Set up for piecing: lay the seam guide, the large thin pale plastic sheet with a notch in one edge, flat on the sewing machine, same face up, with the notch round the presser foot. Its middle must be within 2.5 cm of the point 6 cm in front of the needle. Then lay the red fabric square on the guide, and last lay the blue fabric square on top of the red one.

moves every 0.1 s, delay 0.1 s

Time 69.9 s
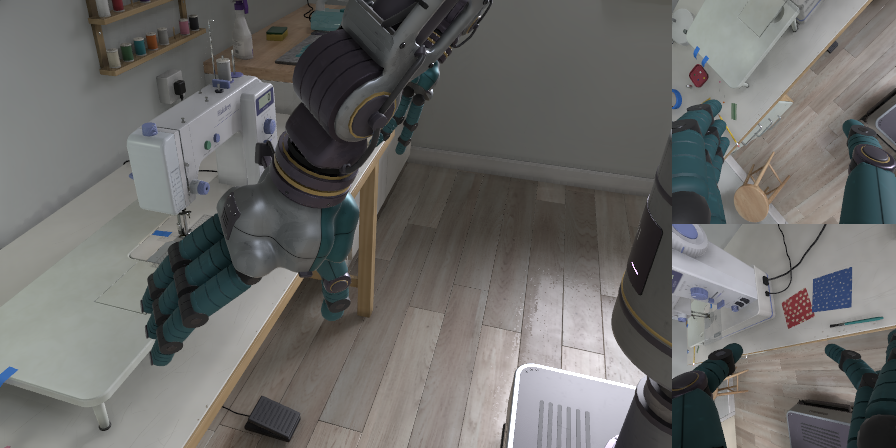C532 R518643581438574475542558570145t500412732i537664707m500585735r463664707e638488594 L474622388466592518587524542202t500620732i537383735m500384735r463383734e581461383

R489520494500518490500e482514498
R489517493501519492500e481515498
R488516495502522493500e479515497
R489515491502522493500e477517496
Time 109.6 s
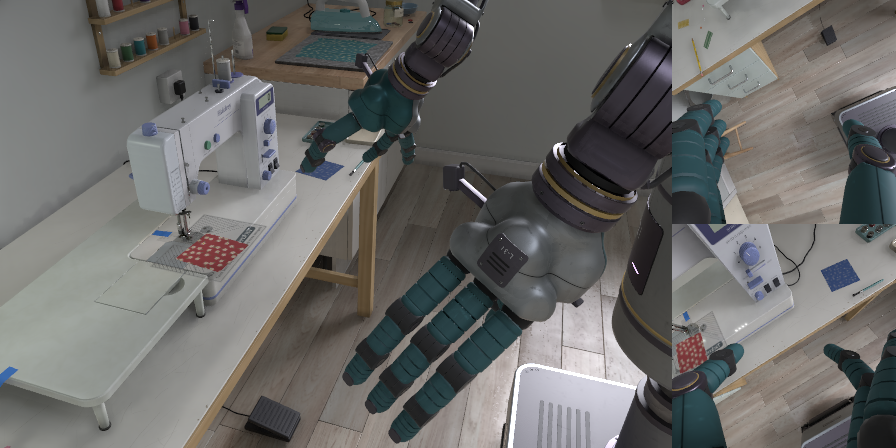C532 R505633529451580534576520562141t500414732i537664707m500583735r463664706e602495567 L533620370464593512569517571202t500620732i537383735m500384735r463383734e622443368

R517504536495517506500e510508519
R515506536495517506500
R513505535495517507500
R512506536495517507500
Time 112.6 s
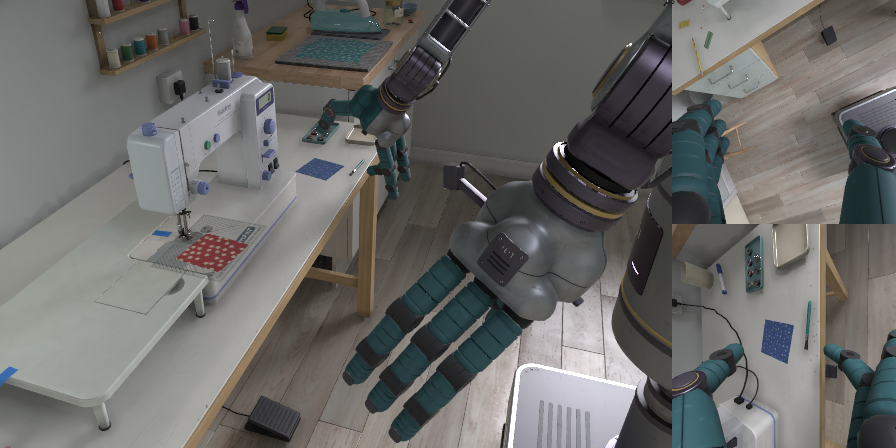C532 R509660597460576552577558474141t500414732i537664707m500583735r463664706e616522596 L533619370464592512569517571202t500620732i537383735m500384735r463383734e622443368

R496520494500507501500
R495526494500510501500
R495532494500513500500
R495535495500515500500
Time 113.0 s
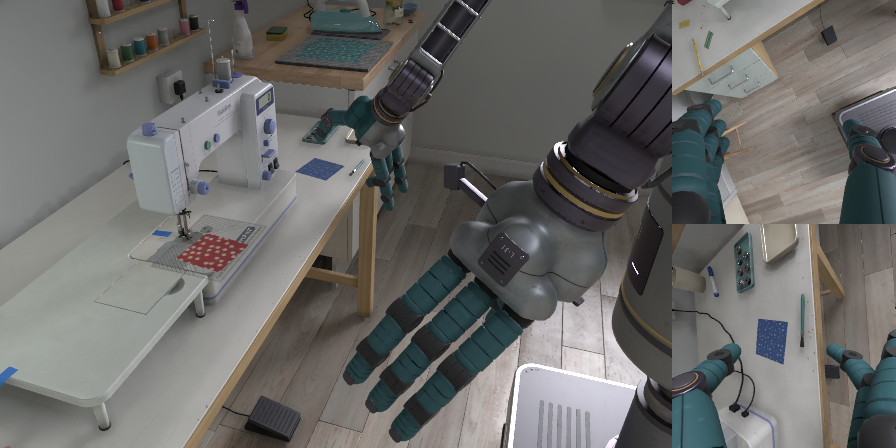C532 R507668595464576555574559467152t500409732i537664707m500589735r463664706e610530593 L533619370464592512569518571202t500620732i537383735m500384735r463383734e623443368

R497536496501515500500e474545481
R498533497501513501500
R499526498501510501500
R500519499501506501500
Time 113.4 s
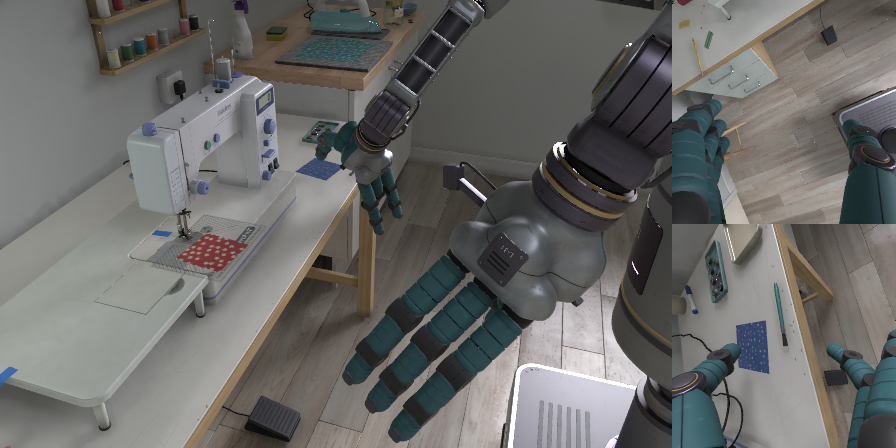C532 R505683594477576561566558452152t500409732i537664707m500589735r463664706e600546586 L533619370464592512569518571202t500620732i537383735m500384735r463383734e622443368

R501513499500503501500
R502509501500502501500
R501504500
hold
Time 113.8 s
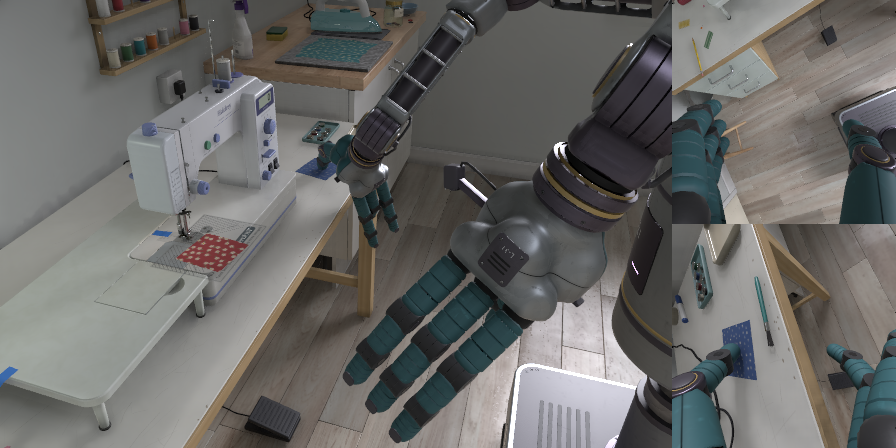C532 R505689594481575563562560448154t500406731i537664707m500589735r463664706e597553582 L533619370464592512569517571202t500620732i537383735m500384735r463383734e622443368

hold
Rt500503501
R501500500
R501500495t500504501
R500501488499498499500
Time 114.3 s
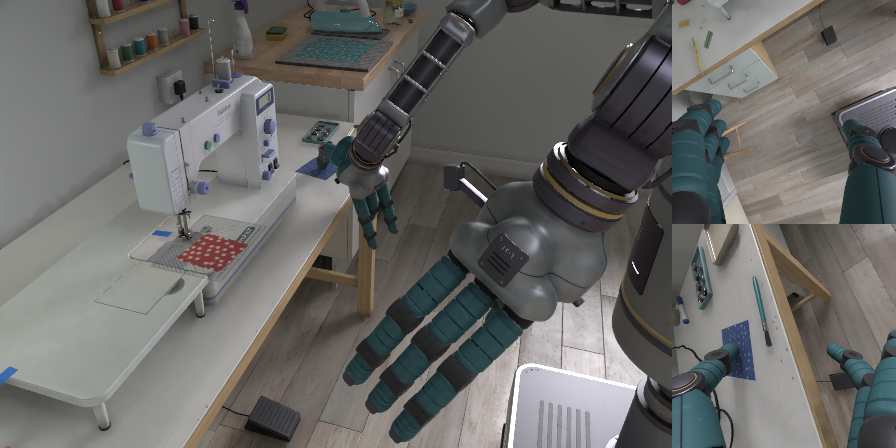C532 R505690594480575564561560449155t500405732i537664707m500589735r463664706e597553582 L533619370464592512569517571202t500620732i537383735m500384735r463383734e622443368

R500501478499495499500t500505501
R501501472499492499500t500506501
R503501467499488498500
R506501466499484498500t500507501
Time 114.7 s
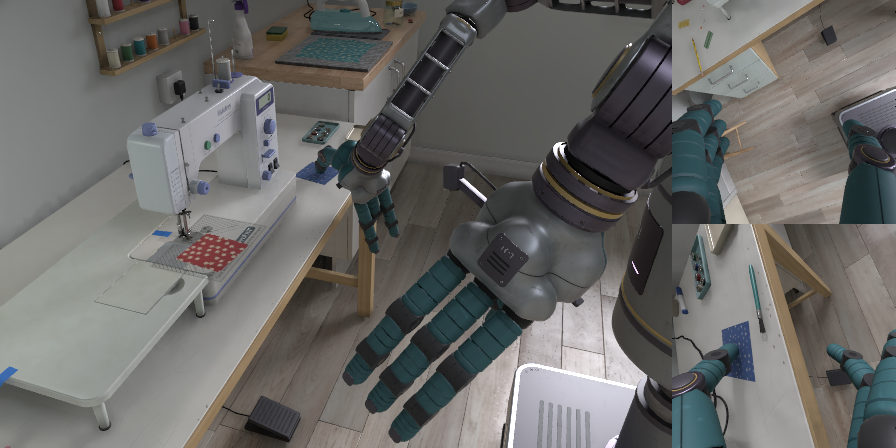C532 R505690587476575562564560452155t500405732i537664707m500589735r463664706e596553581 L533619370464592512569517571202t500620732i537383735m500384735r463383734e622443368

R512501468499483498500t500507501
R520502472499483498500t500508501
R529502478498486498500e514493515
R535502485498490498500
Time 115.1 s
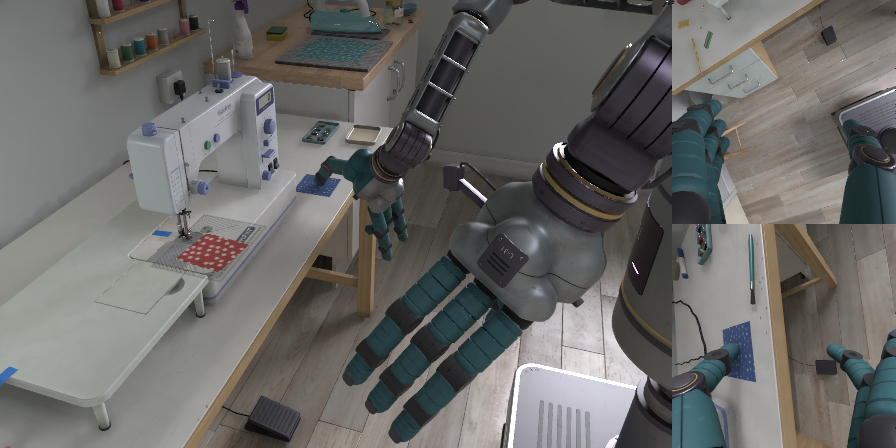C532 R508689574463574556573561468154t500406732i537664707m500589735r463664706e597548583 L533620370464592512569517571202t500620732i537383735m500384735r463383734e622443368

R536502490498495498500t500508501
R532502492 L501498501
R524503493
R517503496
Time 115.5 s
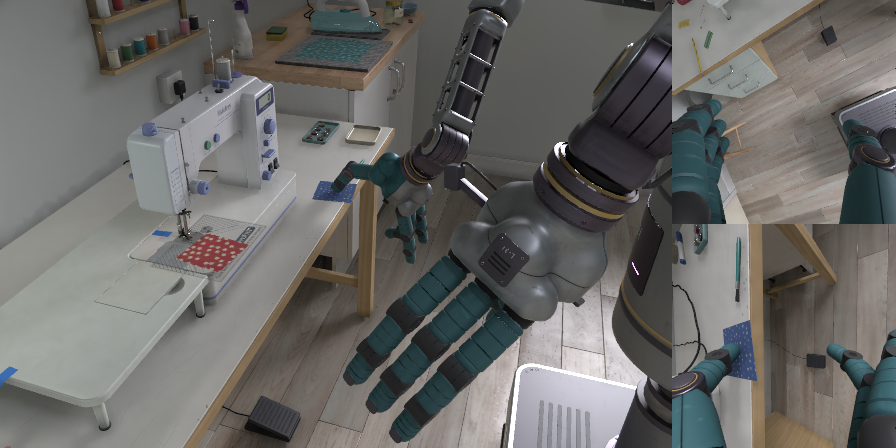C532 R521689568457574552575561475153t500407732i537664707m500589735r463664706e602546588 L533619370464592512569517571202t500620732i537383735m500384735r463383734e623444368

R511503499t500508501
R506502500499500497500
hold
hold
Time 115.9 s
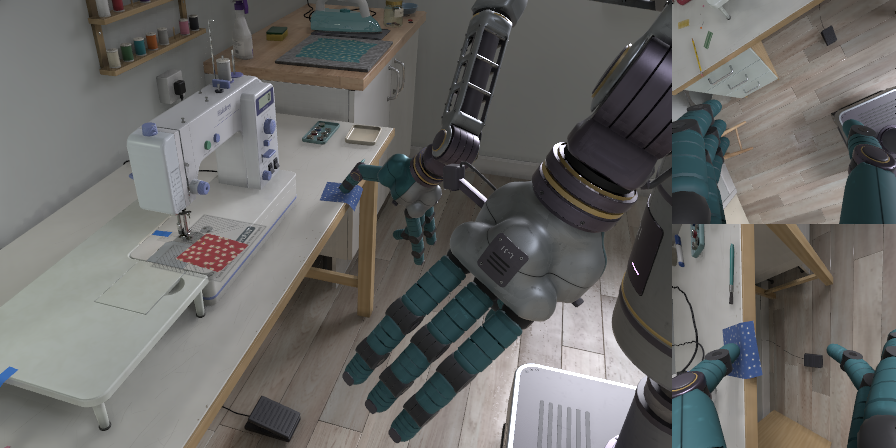C532 R524689567457574552575561475153t500407732i537664707m500589735r463664706e603546589 L533620370464592512569517571202t500620732i537383735m500384735r463383734e622444368

Rt500509501
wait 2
R503497500t500505501m500497500
R503491500t500502500m500491500
R502490500t500501500m500488500
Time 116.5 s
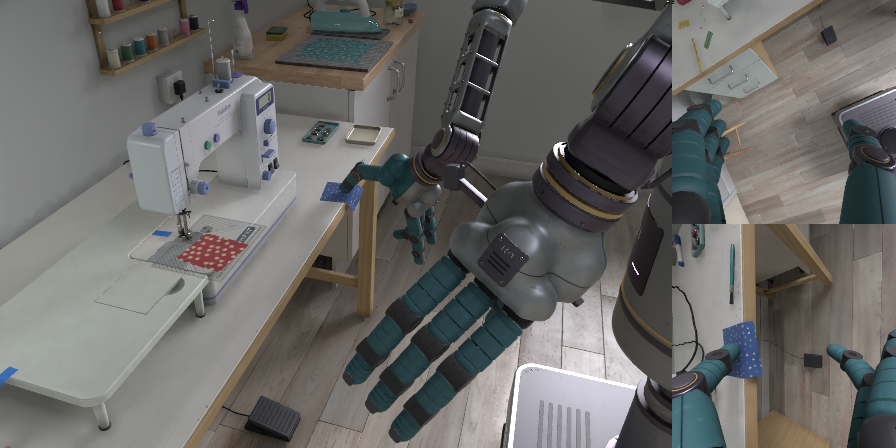C532 R525689567458574552576560475152t500408732i537664707m500588735r463664706e603545589 L533620370464592512569517571202t500620732i537383735m500384735r463383734e622444368

R499492501t500498500m500488500
R498495501m500488500
R497495502t500499500m500488500
R496494502m500488500
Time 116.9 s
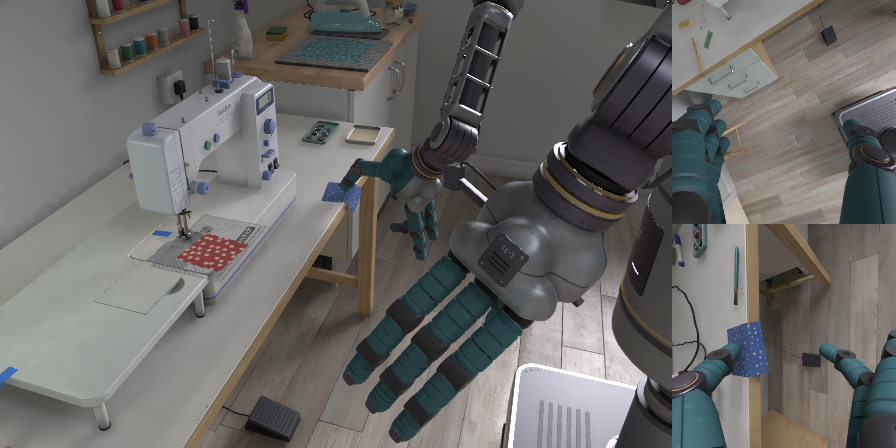C532 R524686567459576551577559474137t500408732i537664707m500574734r463664706e604542589 L533619370464592512569517571202t500620732i537383735m500384735r463383734e623444368

R495494503t500505500m500499500
R493494503t500510500i500498501m500496500r500497503
R492494503t500507500i500500499r500500501
R490494504t500510500i500501499m500495500
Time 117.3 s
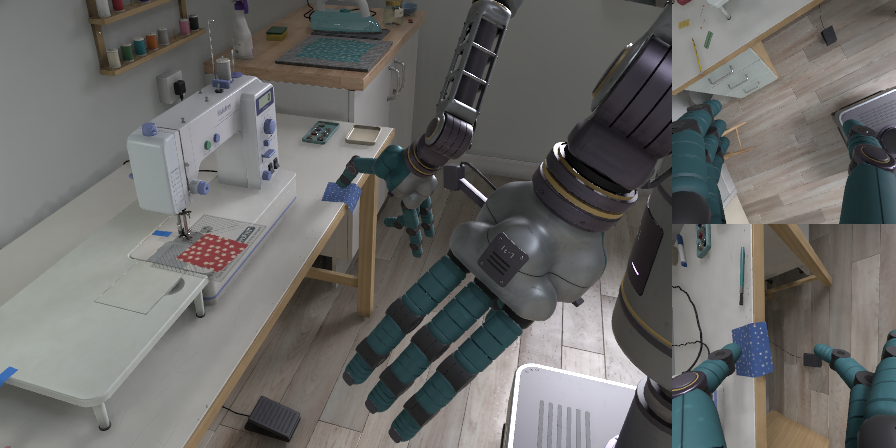C532 R522685568460576551577559474125t500412732i537663708m500565734r463664707e603541589 L533619370464592512569517571202t500620732i537383735m500384735r463383734e623444368

R488494504t500512500m500495500
R488494505t500515500r500503497
R488494505t500512500
R488495505t500510500
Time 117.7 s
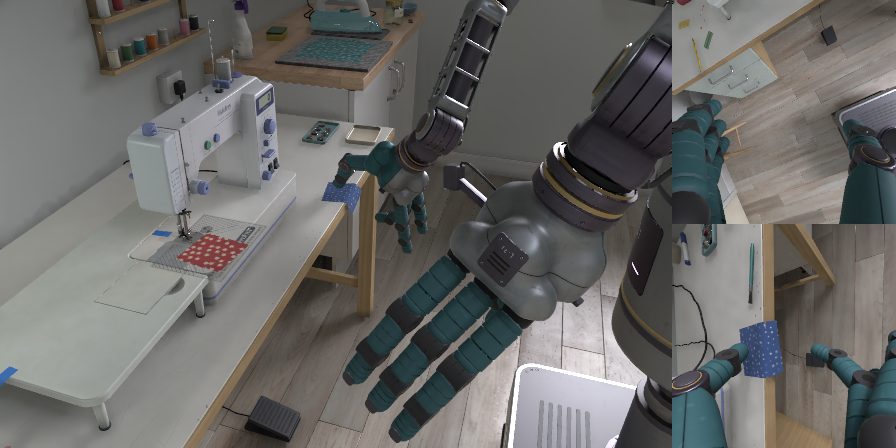C532 R517683570460576551577558474106t500425732i537664706m500560735r463659711e602540588 L533619370464592512569517571202t500620732i537383735m500384735r463383734e623444368

R488495504t500499500m500498500
R489496504t500502500i500497503m500494500r500503497
R491496503t500502500i500500499m500501500r500505495
R492497503t500505500i500500499m500502500
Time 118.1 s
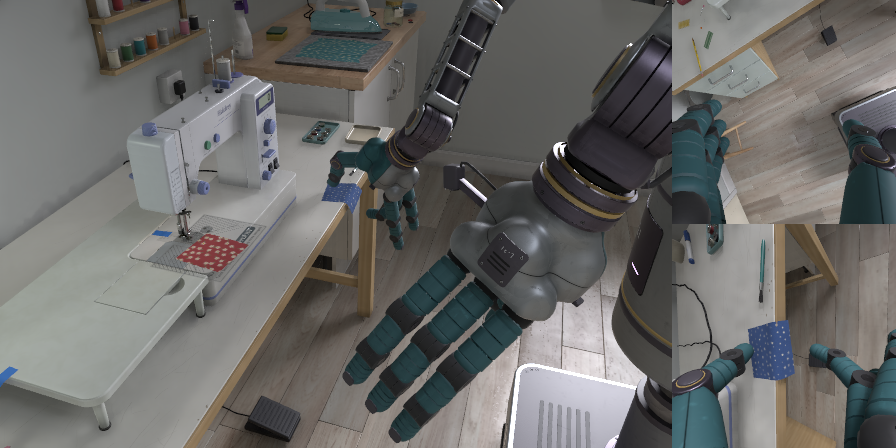C532 R511682572460576551577558474096t500432732i537664707m500556735r463658712e601539586 L533619370464592512569517571202t500620732i537383735m500384735r463383734e623444368

R493497503t500505500
R495497502t500505500
R496497502t500502500i500506495m500497500r500505495
R497498502t500502500i500507494m500501500r500506494
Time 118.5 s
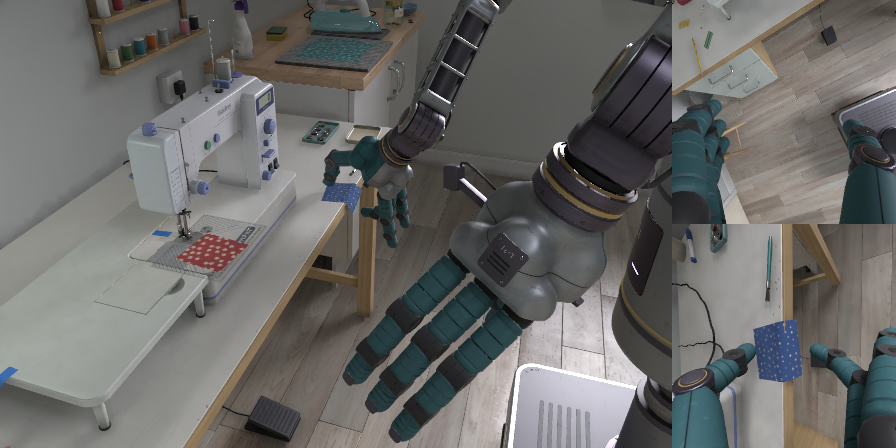C532 R509681572460576551577558474094t500436732i537657713m500558735r463658712e601539586 L533619370464592512569517571202t500620732i537383735m500384735r463383734e623444368

R497498502m500501500r500504496
R494499502i500503497r500504497
R490499503
R489498504r500506494
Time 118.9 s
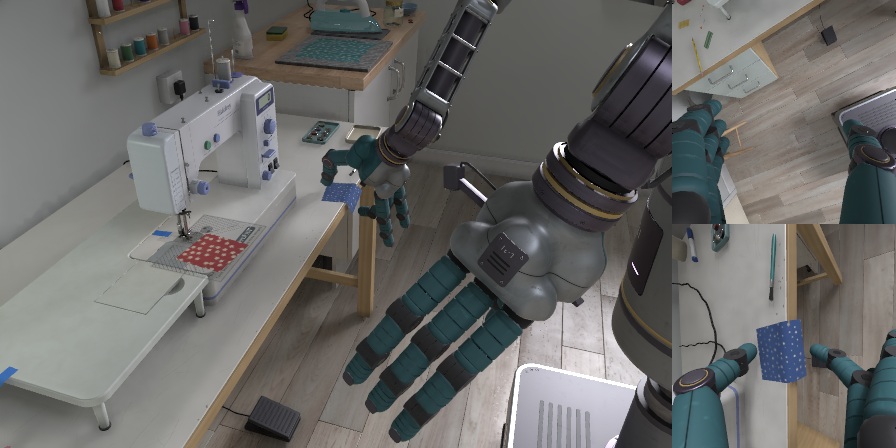C532 R507681573460576551577559474092t500438732i537663707m500559734r463656714e600539586 L533619370464592512569517571202t500620732i537383735m500384735r463383734e623444368

R490495504i500504497r500506494
R494490502r500506494
R498486502r500504496
R501484501i500502498
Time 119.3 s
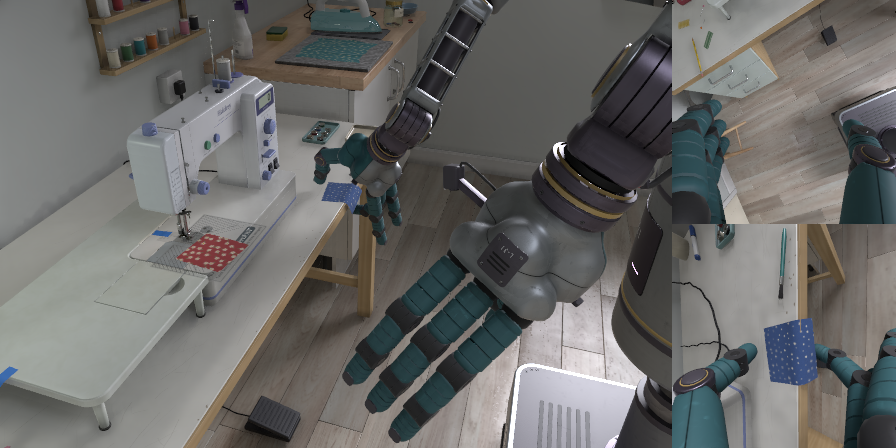C532 R502680575460576551577558474092t500438732i537663708m500559734r463657713e599539584 L533620370464592512569517571202t500620732i537383735m500384735r463383734e623444368

R501484501i500501499r500504496e504493503
R501484500r500509492e503493502
R502485500i500502498e502493501
R501484500
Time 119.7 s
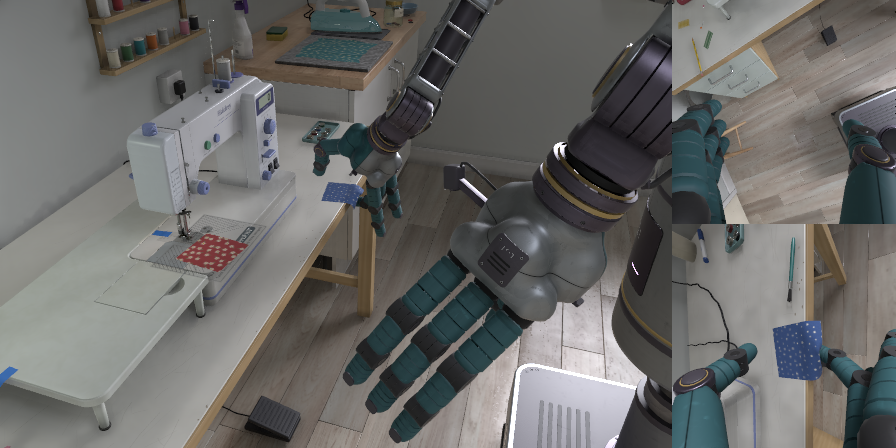C532 R502673575460576551577558474092t500438732i537663708m500559734r463657713e601534586 L533619370464592512569517571202t500620732i537383735m500384735r463383734e622443368

R502486500
R502490500r500506495
hold
Rr500503497
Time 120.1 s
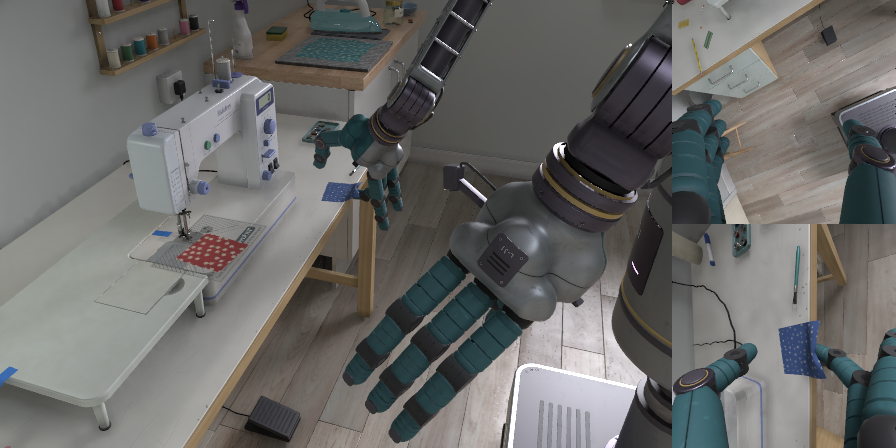C532 R503669574459576551577559474092t500438732i537662709m500559734r463661709e602531586 L533620370464592512569517571202t500620732i537383735m500384735r463383734e622443368

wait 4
R501498501
hold
hold
hold
R503498500t500505500i500502498m500495500
R504498499
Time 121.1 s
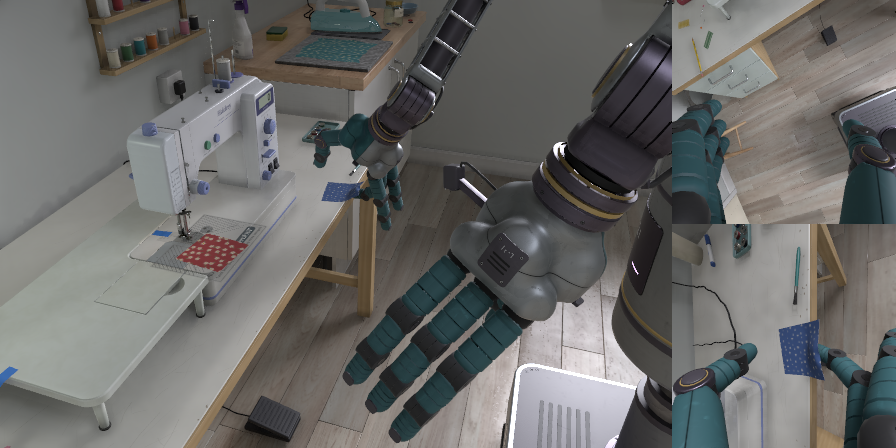C532 R503669575460576551577559474092t500438732i537662709m500559734r463664706e602531586 L533619370464592512569517571202t500620732i537383735m500384735r463383734e622443368

R505499499500500501500t500505500m500495500
R504500499t500505500m500495500
R504501500t500505500m500495500
R503501500t500505500m500495500
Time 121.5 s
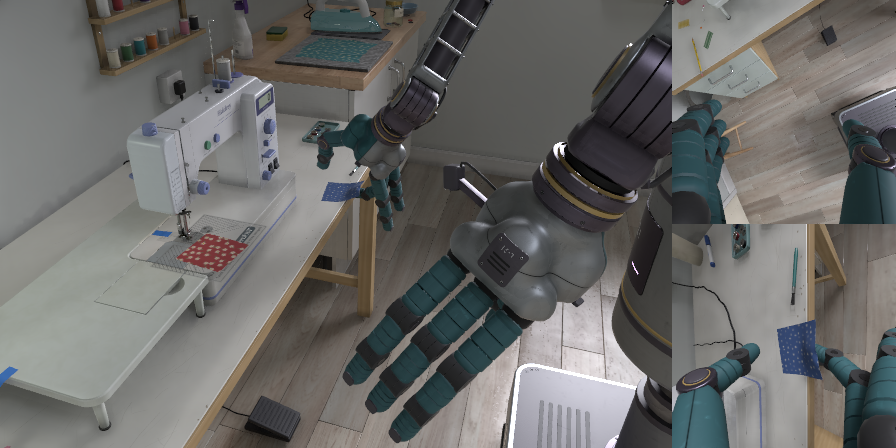C532 R504669574459575551576559474080t500444732i537661710m500552735r463664706e603531586 L533619370464592512569517571202t500620732i537383735m500384735r463383734e622443368

R504501500t500506500m500495500
R504501499t500506500m500495500
R504500499t500506500m500495500
R504500499t500506500m500495500
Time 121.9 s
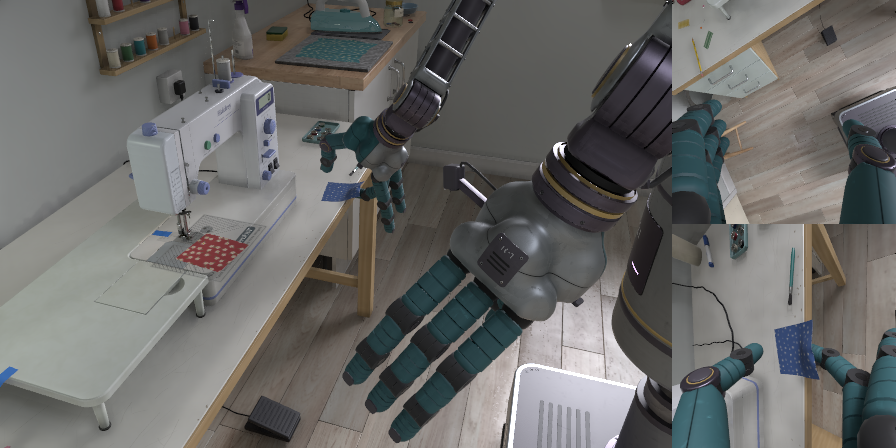C532 R505670574459575551576559474067t500450732i537661710m500546735r463664706e603531587 L533619370464592512569517571202t500620732i537383735m500384735r463383734e622443368

R504500499t500506500m500495500
R504501500t500506500m500495500
R503501500t500506500m500495500
R503501500t500506500m500495500
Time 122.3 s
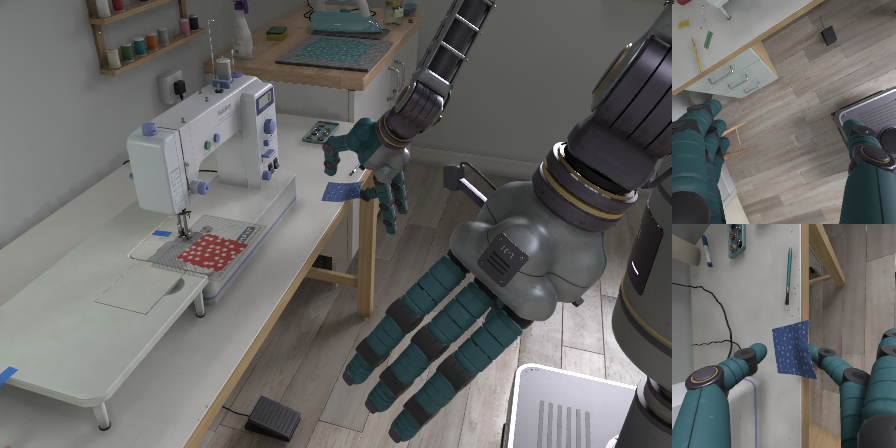C532 R506671573459575551576559474056t500456732i537661710m500541735r463664706e603532587 L533619370464592512569517571202t500620732i537383735m500384735r463383734e622443368

R504501499t500506500m500495500
R504501499t500506500m500495500
R504500499t500506500m500495500
R504500500t500506500m500495500
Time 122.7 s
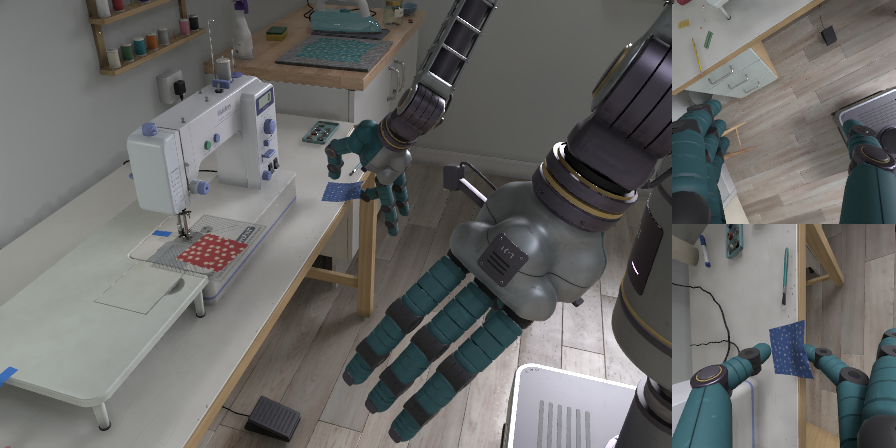C532 R507672573459575551576559474043t500463732i537661710m500535735r463664706e603532587 L533619370464592512569517571202t500620732i537383735m500384735r463383734e622443368

R504500500t500506500m500495500
R503501500t500506500m500495500
R503501499t500506500m500495500
R504501499t500506500m500495500
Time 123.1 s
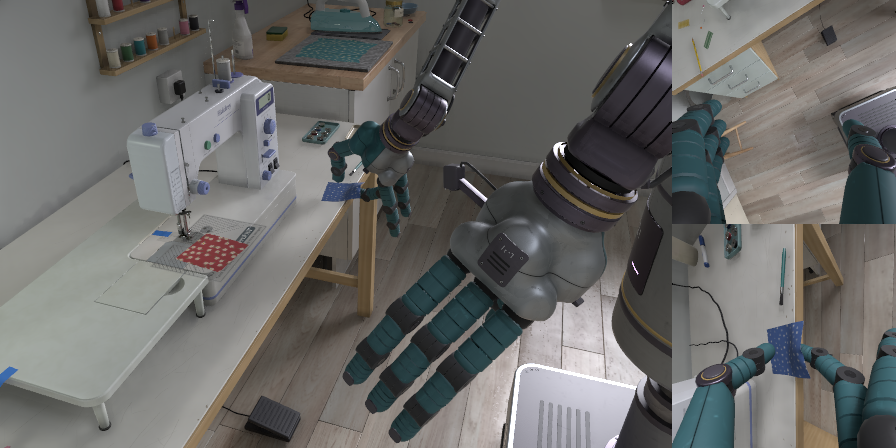C532 R508673573459575551576559474028t500471732i537661710m500528735r463664706e603533587 L533619370464592512569517571202t500620732i537383735m500384735r463383734e622443368

R504501499t500506500m500495500
R504501499t500506500m500495500
R504501499t500506500m500495500
R504501500t500506500m500495500
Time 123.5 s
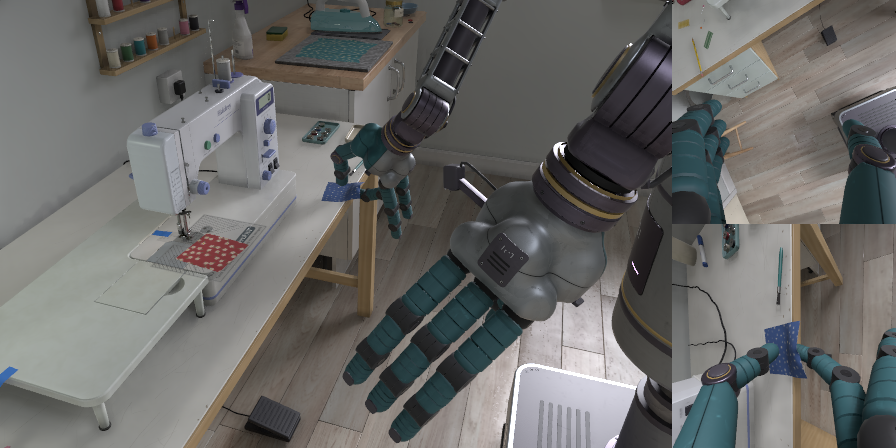C532 R509674572459575551576559474016t500478732i537661710m500522735r463664706e603533587 L533619370464592512569517571202t500620732i537383735m500384735r463383734e622443368

R504501500t500506500m500495500
R504500500t500506500m500495500
R504500499t500506500m500495500
R504500499t500506500m500495500
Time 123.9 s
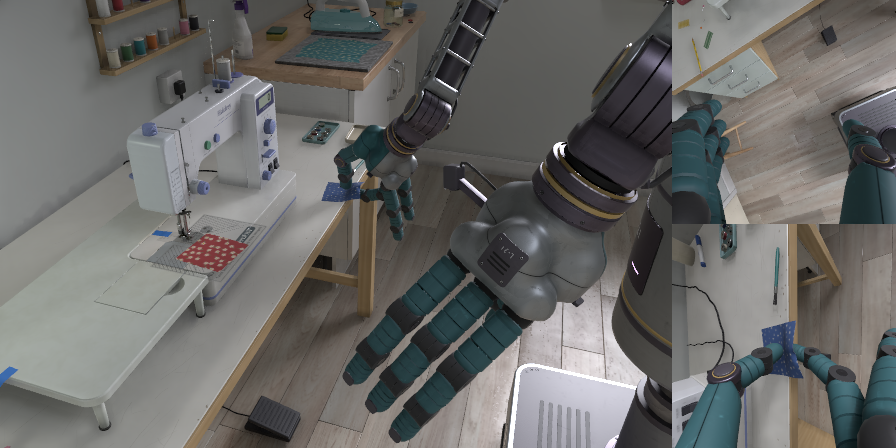C532 R511675572459575551576559474003t500485732i537661710m500516735r463664706e603534587 L533619370464592512569517571202t500620732i537383735m500384735r463383734e622443368

R504501499t500506500m500495500
R503500500m500493499
Rt500504498m500495498
Rt500508497i500501499m500490496r500496504
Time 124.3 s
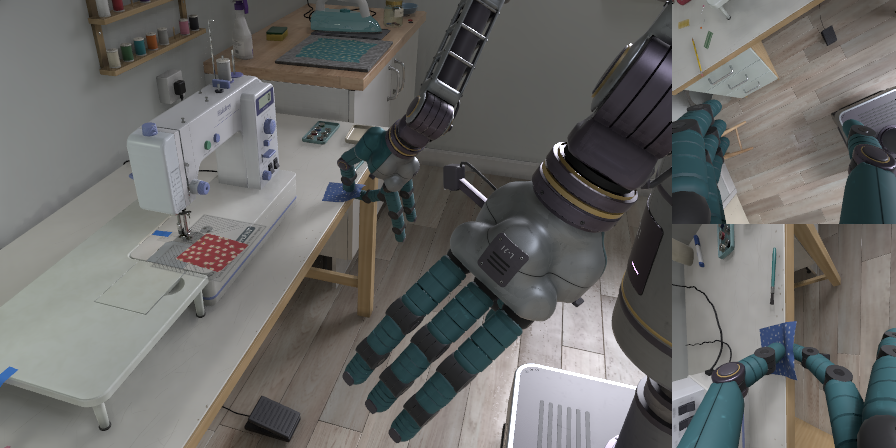C532 R512675571459575551576559474000t500487734i537661710m500515736r463664706e603534587 L533620370464592512569517571202t500620732i537383735m500384735r463383734e622443368

R501499500t500511495i500496504m500486494r500490508
Ri500490508m500485494r500490508
Rt500511495i500488509r500490508
R501498501i500490508r500490507
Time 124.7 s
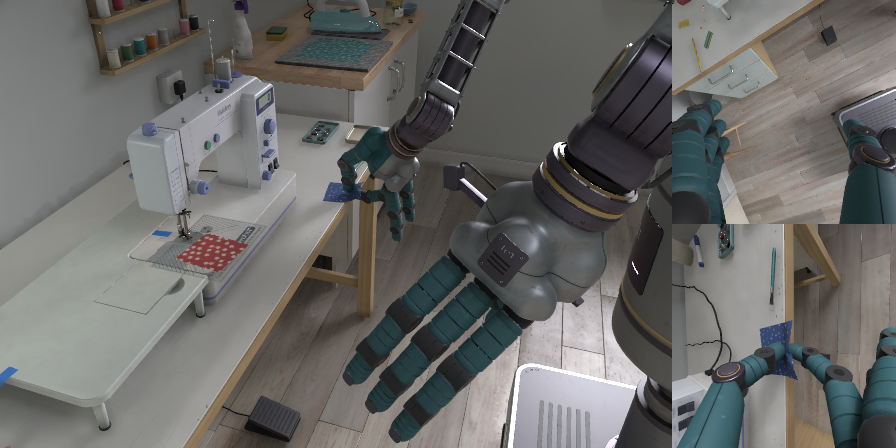C532 R512676571459575551576559474000t500488733i537655714m500515736r463655714e603534587 L533619370464592512569517571202t500620732i537383735m500384735r463383734e622443368

Ri500489507r500490507
R500494501t500510496i500491506m500487495r500489507
R498486501t500509496m500488495r500489507
R495474501t500508497i500495503m500489496r500489506
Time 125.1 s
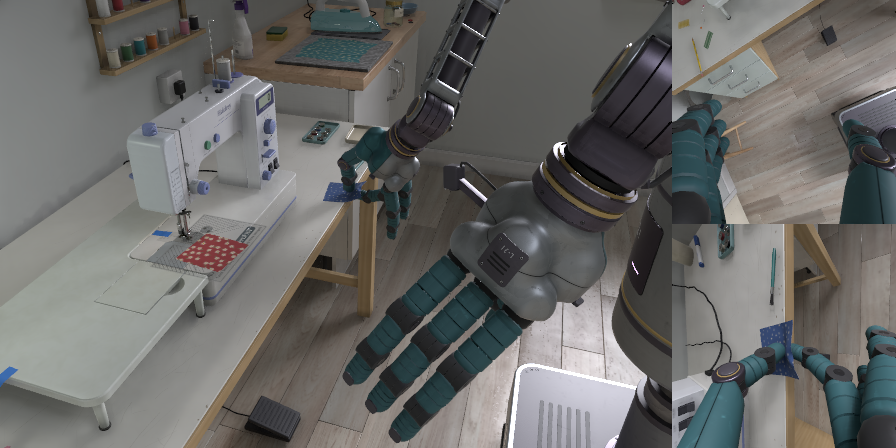C532 R512674572459575551576559474000t500488733i537640725m500515736r463642723e603533587 L533620370464592512569517571202t500620732i537383735m500384735r463383734e622443368

R494461500i500499500
R495451498i500501499m500490496r500497501e507470498
R498448495t500507497i500502498r500502499e508467497
R501454495m500491497r500505497e507471496
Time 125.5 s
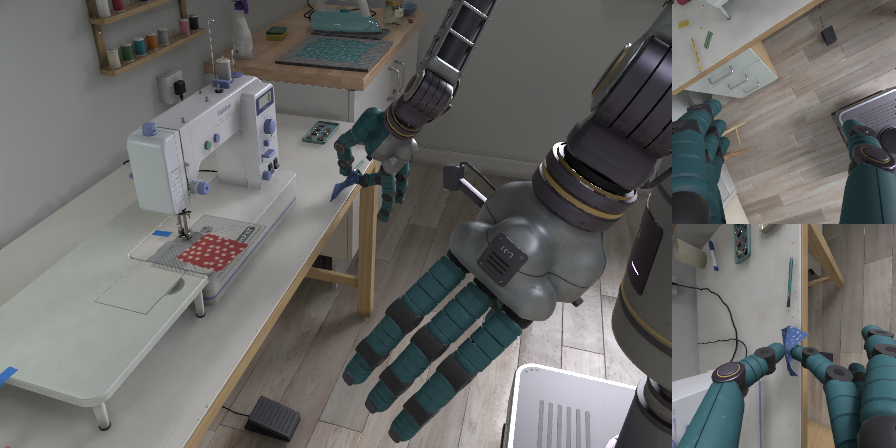C532 R509661571458575551576560475000t500488733i537638726m500515736r463633728e606524587 L533620370464592512569517571202t500620732i537383735m500384735r463383734e622443368

R502466494i500501499r500506497e504478495
R502480496i500502498r500506497e501489496
R502491498i500503498r500505497e499498498
Ri500503498r500503498
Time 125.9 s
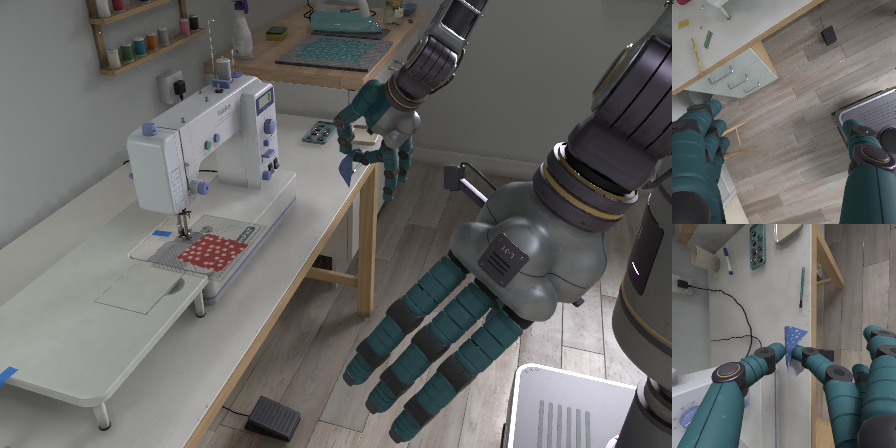C532 R510647569459576551577559474000t500488733i537640724m500515736r463640725e609513586 L533620370464592512569517571202t500620732i537383735m500384735r463383734e622443368

Ri500503498r500503498
R501498500
Ri500502499r500502499
R501498500
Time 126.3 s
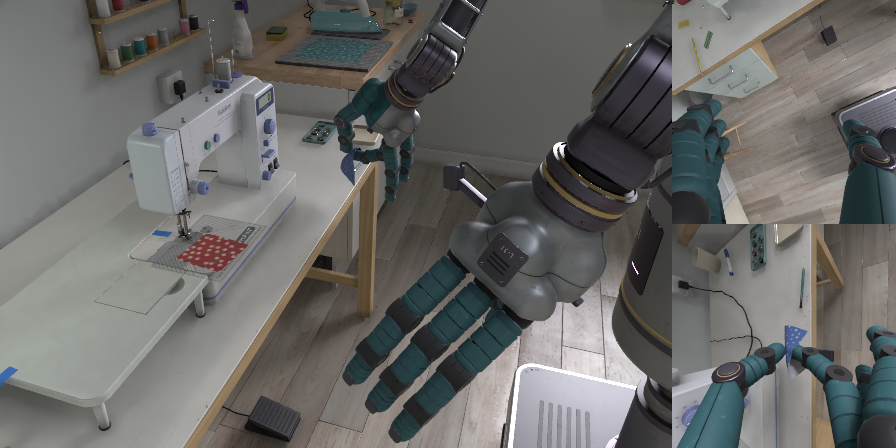C532 R510647569459575551576559474000t500488733i537643722m500515736r463643722e609513586 L533620370464592512569517571202t500620732i537383735m500384735r463383734e622443368

R501497500
R501492497501499499500
R500485493501497498500
R498478485502494497500i500501500
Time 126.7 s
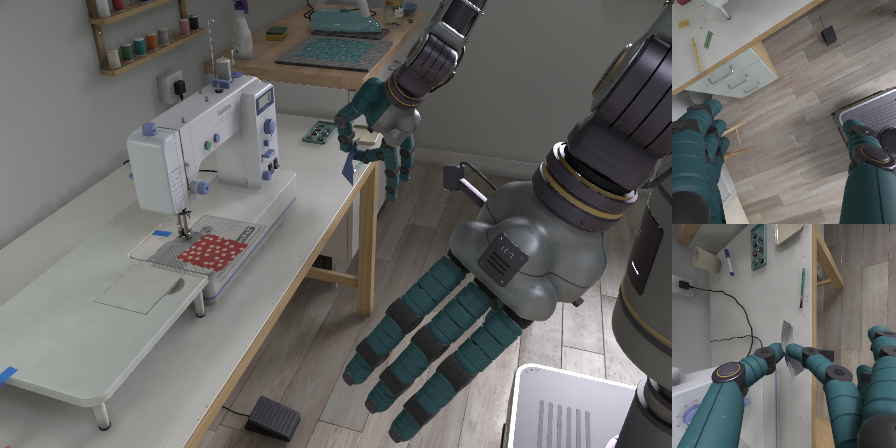C532 R510646569459575552577559475000t500488733i537644721m500515736r463645722e609512586 L533620370464592512569517571202t500620732i537383735m500384735r463383734e622443368

R497476478503491496500
R494475469504488495500r500501499
R491477463505486493500e489487481
R489480459506484492500e487491480
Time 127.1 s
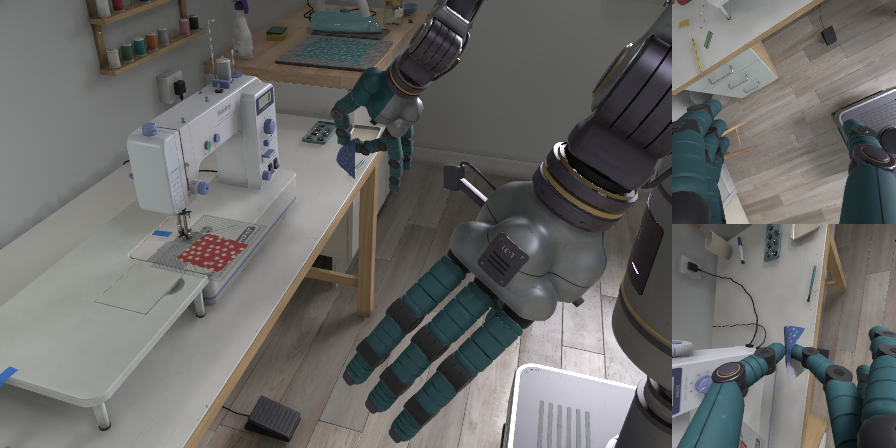C532 R508636558456576549583554490000t500488733i537646721m500515736r463645721e607503580 L533619370464592512569517571202t500620732i537383735m500384735r463383734e622443368

R489484460506484492500i500500499
R488487461506484493500
R487489463505483493500
R487491464505483493500
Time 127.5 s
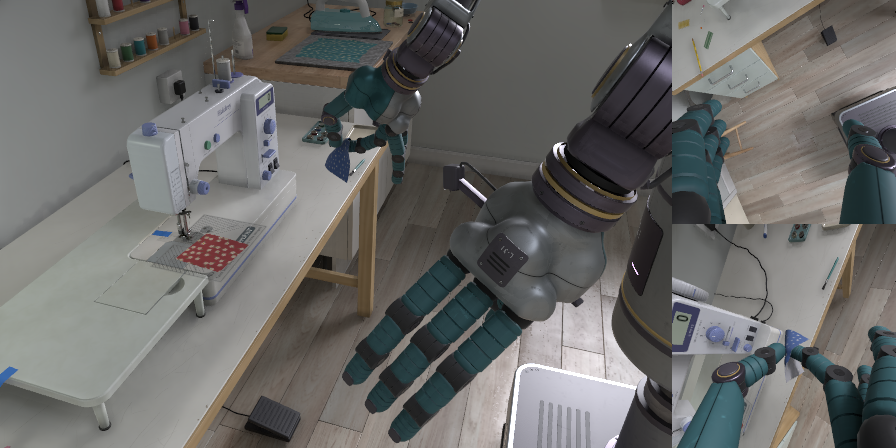C532 R503631543455576546588545512000t500488733i537645721m500515736r463645721e603501573 L533620370464592512569518571202t500620732i537383735m500384735r463383734e623444368

R487491465505483493500
R488492465505483493500i500500501e487501483
R487493466505483493500e488503485
R486495467504484493500e487504484
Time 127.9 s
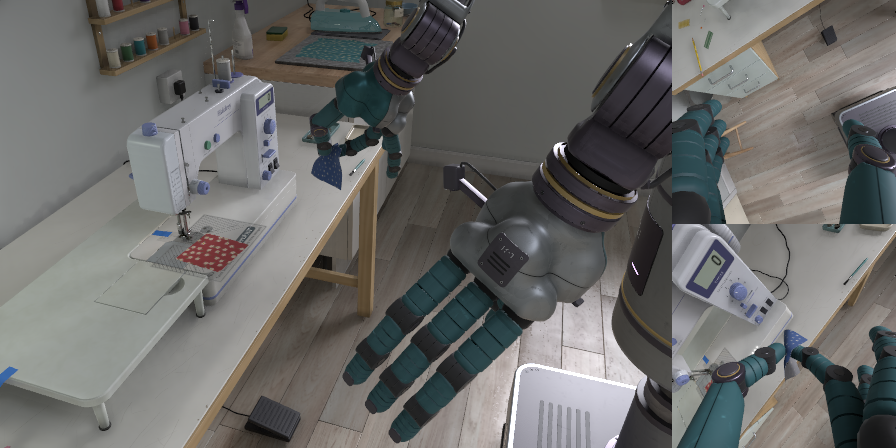C532 R497628527453578541586532540000t500488733i537646721m500515736r463645721e597499563 L533620370464592512569518571202t500620732i537383735m500384735r463383734e622443368

R485495467504484493500e487504483
R484494467505483493500e487504482
R484495466505482493500i500500499
R483496467505483493500
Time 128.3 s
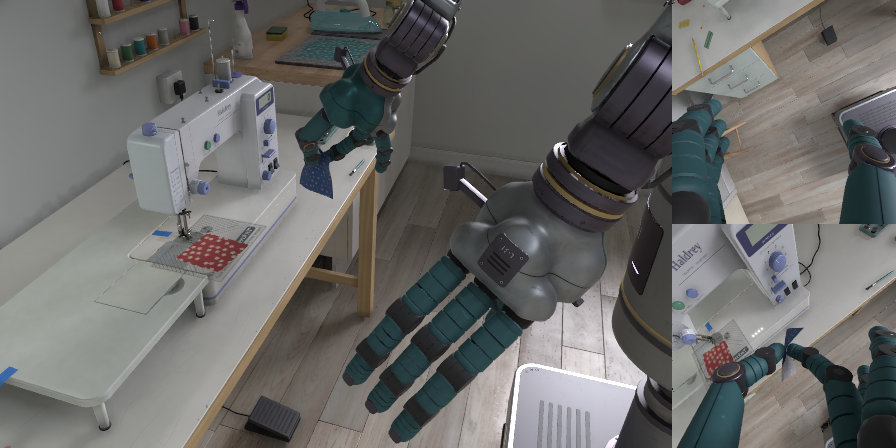C532 R490627513453581536577518561000t500488733i537645721m500515736r463645721e591500555 L533620370464592512569518571202t500620732i537383735m500384735r463383734e622443368

R482496466505483494500
R480497465505483493500
R479497465505483493500e484514478
R477497464505483493500i500500501
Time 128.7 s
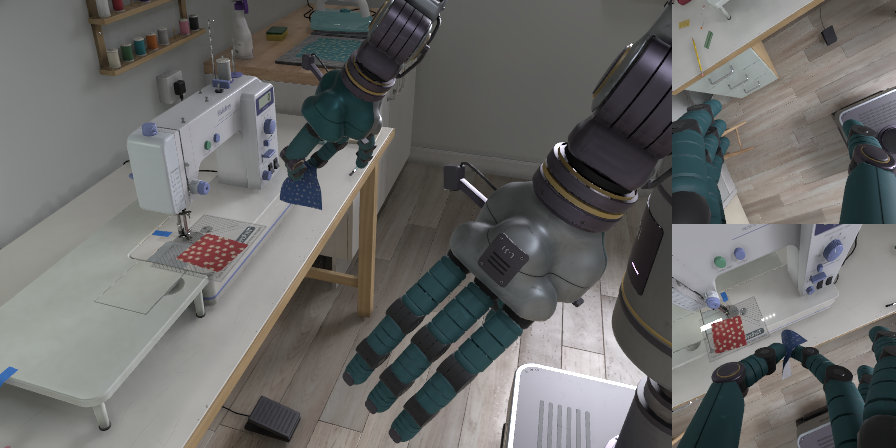C532 R483626500454583532563505577000t500488733i537645720m500515736r463645721e587501547 L533620370464592512569518571202t500620732i537383735m500384735r463383734e622443368

R475498462504483494500
R470498460504483494500
R466499459504485495500
R463501460503489497500
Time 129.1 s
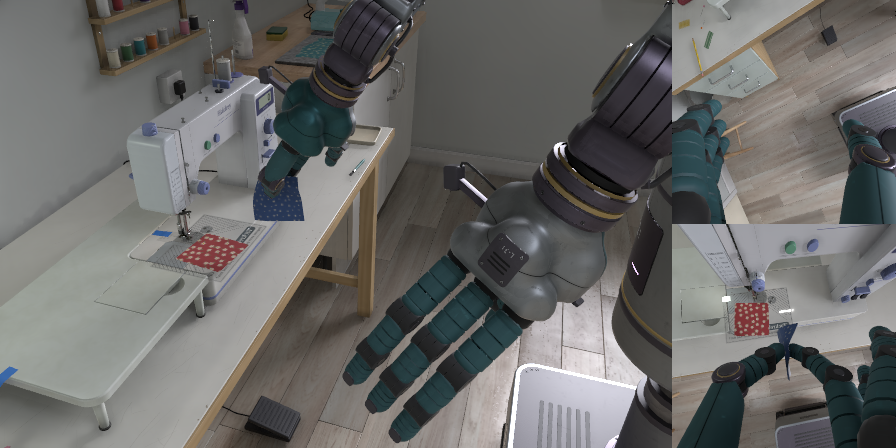C532 R472626484457586528543492590000t500488733i537646721m500515736r463645721e580508535 L533619370464592512569518571202t500620732i537383735m500384735r463383734e623443368

R460502463502493500500i500500499
R457503469
R458504477
R462504489
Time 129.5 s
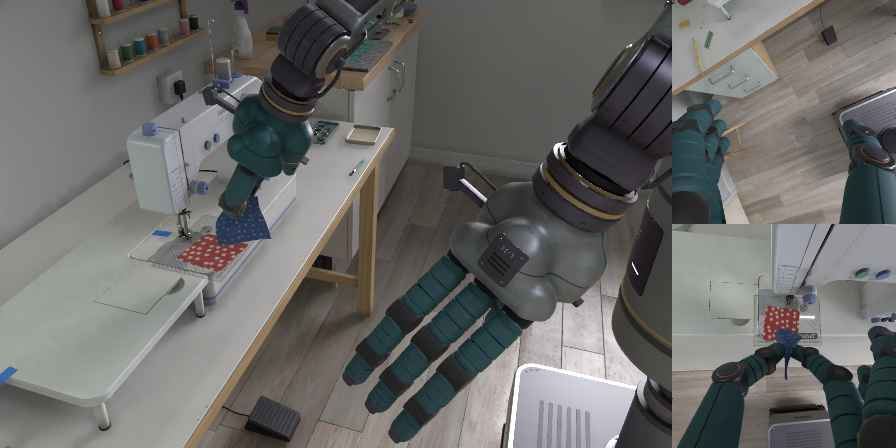C532 R453629467460588526532486594000t500488733i537645721m500515736r463645721e571523511 L533620370464592512569518571202t500620732i537383735m500384735r463383734e623443368

R467504498
R476503504i500500501
R485503506
R493505505
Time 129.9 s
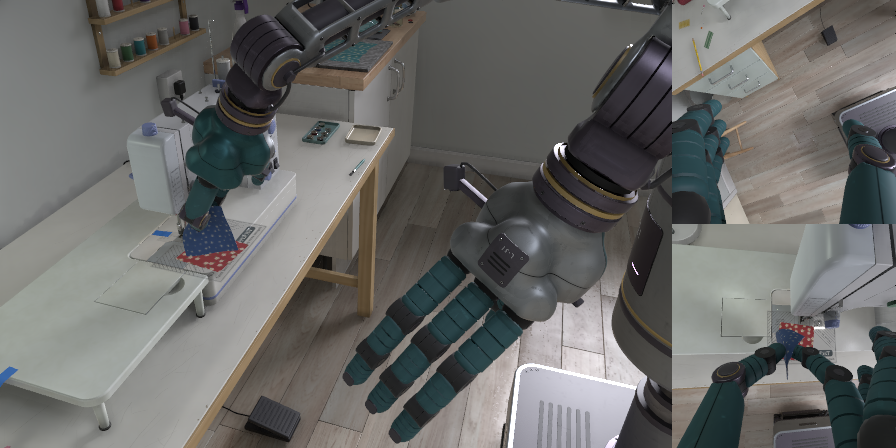C532 R442631466460588526532487594000t500488733i537646720m500515736r463645721e569531502 L533620370464592512569518571202t500620732i537383735m500384735r463383734e623443368

R499510505i500499500
R502517507i500500499
R504521510
R505522513
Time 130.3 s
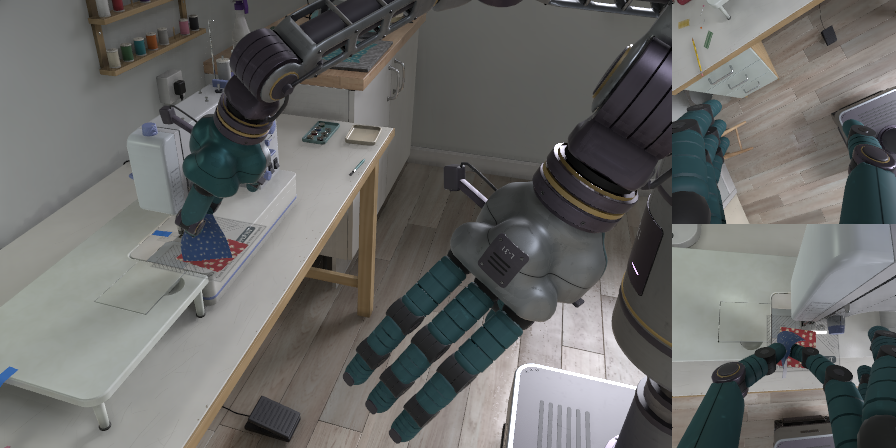C532 R440636467458587526532488594000t500488733i537645721m500516736r463645721e569534503 L533620370464592512569517571202t500620732i537383735m500384735r463383734e623443368

R506521515
R508519518i500500501
R508517520
R509513522
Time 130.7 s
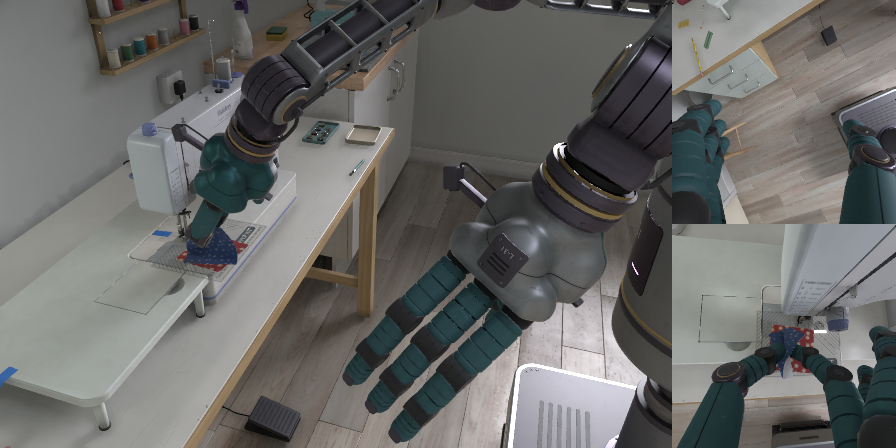C532 R442646473457586526532488594000t500488733i537646720m500516736r463645721e568536509 L533620370464592512569517571202t500620732i537383735m500384735r463383734e623443368

R509509521
R507505519i500500499
R506502513
R503500507500500499500i500500499
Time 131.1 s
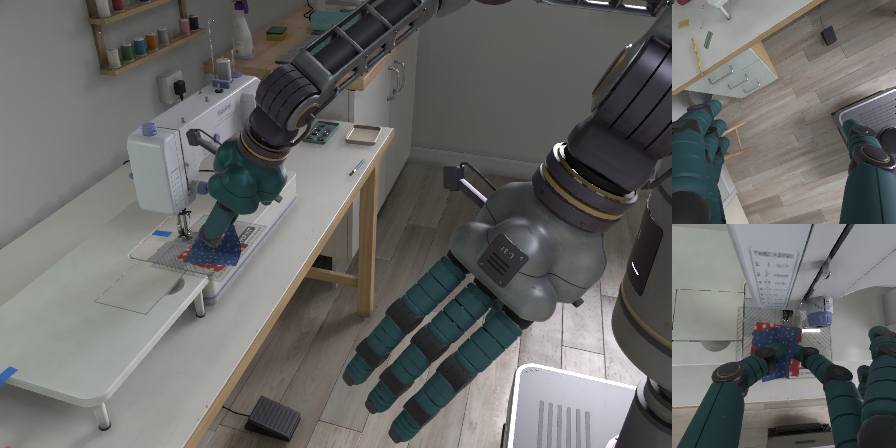C532 R445651482457586526532488594000t500488733i537645721m500516736r463645721e569535519 L533620370464592512569517571202t500620732i537383735m500384735r463383734e623443368

R502498502
hold
hold
hold
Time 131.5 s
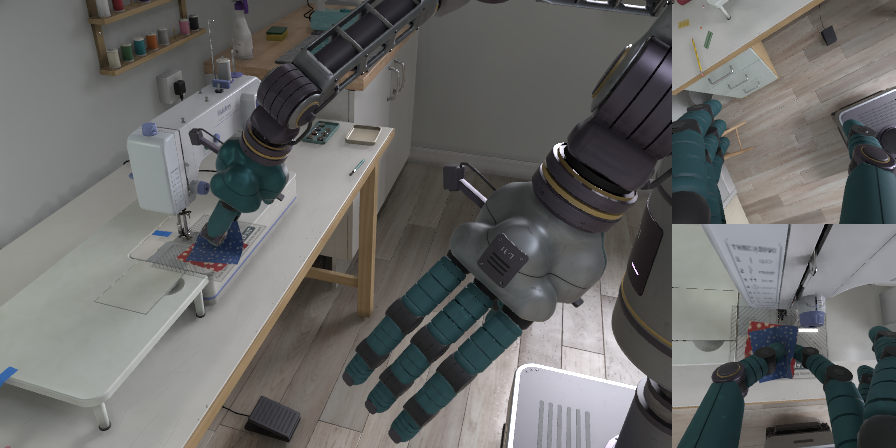C532 R445651483457587526532488594000t500488733i537645721m500516736r463645721e569535519 L533620370464592512569517571202t500620732i537383735m500384735r463383734e623443368

Ri500500501
hold
hold
hold
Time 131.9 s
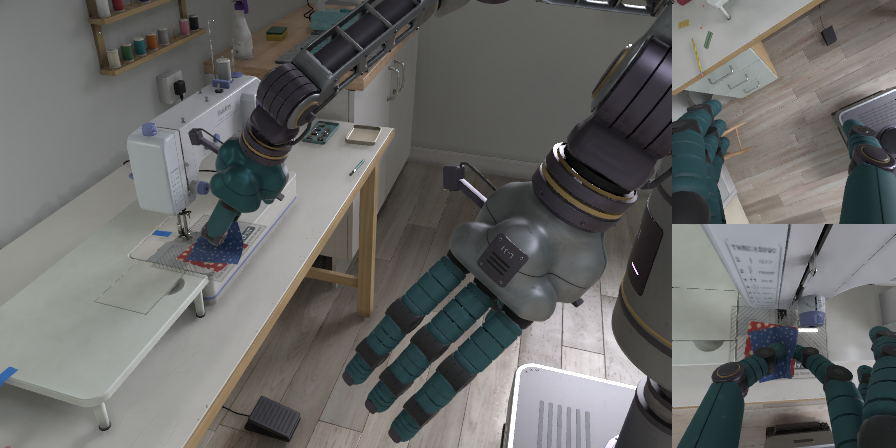C532 R445651483457587526532488594000t500488733i537646721m500516736r463645721e569535519 L533620370464592512569517571202t500620732i537383735m500384735r463383734e623443368

hold
hold
hold
hold
